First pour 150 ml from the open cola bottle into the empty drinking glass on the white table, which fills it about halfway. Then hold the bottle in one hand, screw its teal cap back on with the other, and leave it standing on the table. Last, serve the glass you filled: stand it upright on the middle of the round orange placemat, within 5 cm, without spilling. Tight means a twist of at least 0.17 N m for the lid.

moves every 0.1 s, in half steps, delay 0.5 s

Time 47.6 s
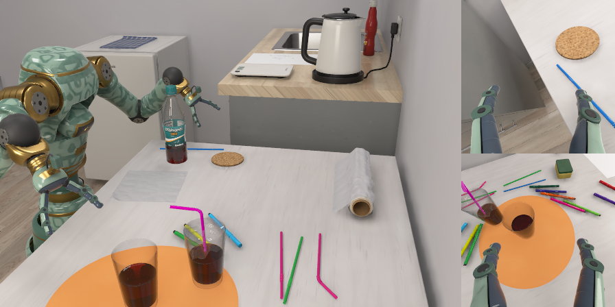C524 R430591407556573460442500419083t500451596i500550597e362598448 L476614594566571474437532429083t500550597i500451596e409622637

hold
hold
hold
hold
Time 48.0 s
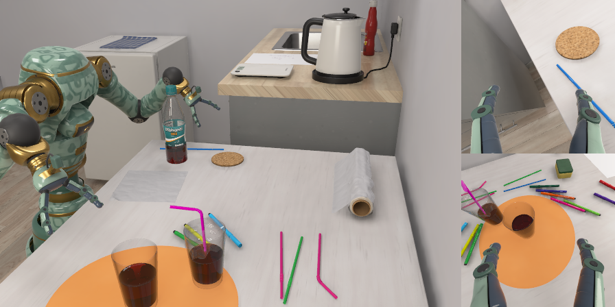C524 R430591408556573460442500419083t500451596i500550597e362598448 L476614594566571474437532429083t500550597i500451596e409622637

hold
hold
hold
hold
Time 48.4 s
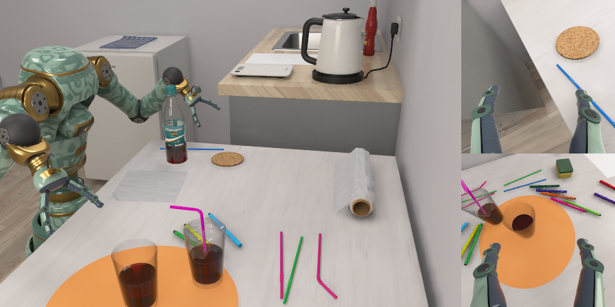C524 R430591408556573460442500419083t500451596i500550597e362598448 L476614594566571474437532429083t500550597i500451596e409622637

hold
hold
hold
hold
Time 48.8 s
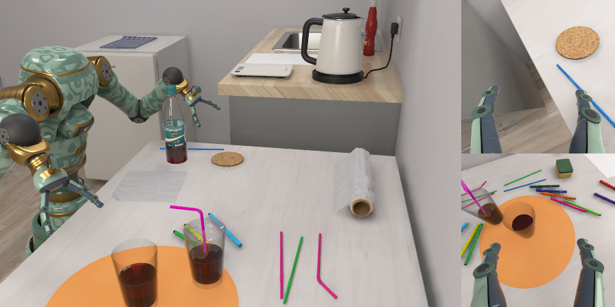C524 R430591408556573460442500419083t500451596i500550597e362598448 L476614594566571474437532429083t500550597i500451596e409622637

hold
hold
hold
hold
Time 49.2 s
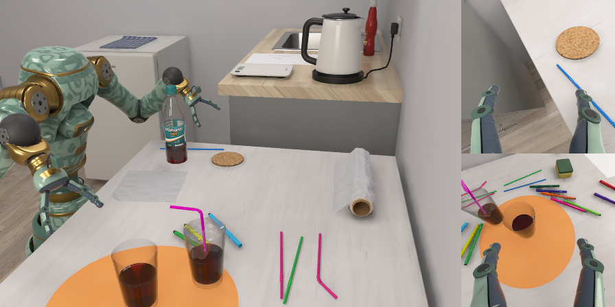C524 R430591408556573460442500419083t500451596i500550597e362598448 L476614594566571474437532429083t500550597i500451596e409622637

hold
hold
hold
hold
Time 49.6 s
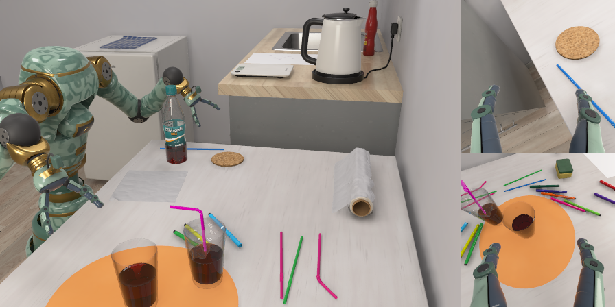C524 R430591408556573460442500419083t500451596i500550597e362598448 L476614594566571474437532429083t500550597i500451596e409622637

done
